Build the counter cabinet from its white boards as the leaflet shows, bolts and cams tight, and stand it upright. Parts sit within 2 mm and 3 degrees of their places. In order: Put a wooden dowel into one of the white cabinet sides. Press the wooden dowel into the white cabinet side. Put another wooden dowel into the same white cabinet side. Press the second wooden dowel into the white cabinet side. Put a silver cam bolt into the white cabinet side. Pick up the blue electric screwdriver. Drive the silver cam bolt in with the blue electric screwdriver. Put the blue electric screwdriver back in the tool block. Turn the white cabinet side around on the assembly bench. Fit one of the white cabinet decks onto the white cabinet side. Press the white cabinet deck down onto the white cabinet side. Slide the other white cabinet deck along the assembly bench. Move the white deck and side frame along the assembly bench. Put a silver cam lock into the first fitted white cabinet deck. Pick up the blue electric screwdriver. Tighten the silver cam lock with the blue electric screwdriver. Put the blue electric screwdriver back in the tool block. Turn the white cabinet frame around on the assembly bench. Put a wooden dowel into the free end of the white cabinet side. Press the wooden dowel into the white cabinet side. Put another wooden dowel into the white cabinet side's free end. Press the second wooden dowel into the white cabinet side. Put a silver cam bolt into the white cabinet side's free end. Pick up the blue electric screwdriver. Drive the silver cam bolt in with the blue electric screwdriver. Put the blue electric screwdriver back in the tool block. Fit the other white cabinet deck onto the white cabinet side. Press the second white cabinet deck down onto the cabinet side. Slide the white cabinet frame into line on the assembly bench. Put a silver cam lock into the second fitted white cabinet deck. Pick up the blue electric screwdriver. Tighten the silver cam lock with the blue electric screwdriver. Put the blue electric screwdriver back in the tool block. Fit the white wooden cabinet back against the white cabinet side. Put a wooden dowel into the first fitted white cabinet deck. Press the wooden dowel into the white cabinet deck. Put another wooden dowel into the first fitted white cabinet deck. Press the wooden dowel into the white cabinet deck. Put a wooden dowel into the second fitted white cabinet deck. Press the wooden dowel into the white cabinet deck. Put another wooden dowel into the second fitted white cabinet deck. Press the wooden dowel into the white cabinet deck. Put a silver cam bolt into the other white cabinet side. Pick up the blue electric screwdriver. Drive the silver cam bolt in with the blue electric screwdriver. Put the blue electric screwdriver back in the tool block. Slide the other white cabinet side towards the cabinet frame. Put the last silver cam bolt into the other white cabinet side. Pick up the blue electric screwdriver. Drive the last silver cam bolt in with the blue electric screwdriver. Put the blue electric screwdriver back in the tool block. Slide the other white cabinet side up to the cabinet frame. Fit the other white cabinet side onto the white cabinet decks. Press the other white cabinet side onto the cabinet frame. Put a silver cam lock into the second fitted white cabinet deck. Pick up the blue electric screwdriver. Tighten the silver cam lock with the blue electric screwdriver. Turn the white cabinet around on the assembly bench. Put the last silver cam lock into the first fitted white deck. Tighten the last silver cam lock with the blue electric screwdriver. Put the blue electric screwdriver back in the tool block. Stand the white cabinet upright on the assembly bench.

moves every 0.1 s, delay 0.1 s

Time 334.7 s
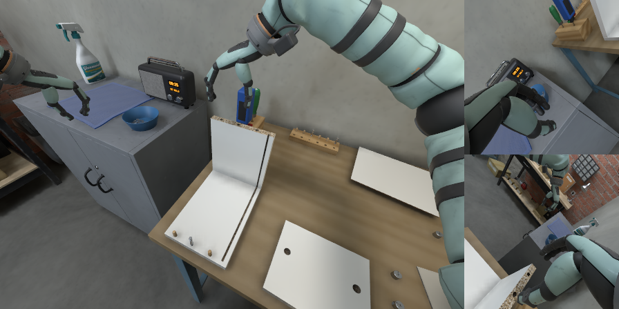C543 R503540351499600499407500536067t513500604i517579605m504579605e583527314 L404562358500600500442500418018t513476605i520445605m506445605e390541271 E486532

R519497554501505499500
R519506553501505499500
R518515550501505499500
R514520537502504499500
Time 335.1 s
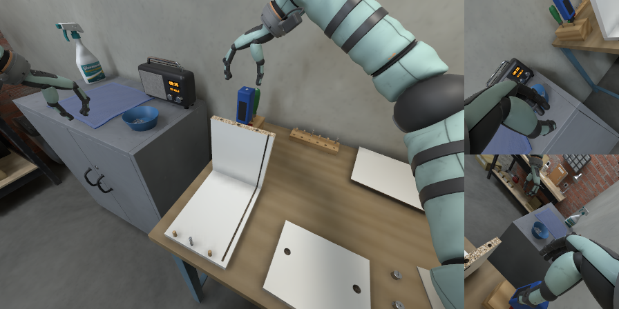C543 R511540374499600499409500541067t513500604i517579605m504579605e574528317 L404562358500600500442500418018t513476605i520445605m506445605e390541271 E486532

R509521523502504499500
R504513511
R501504502
hold
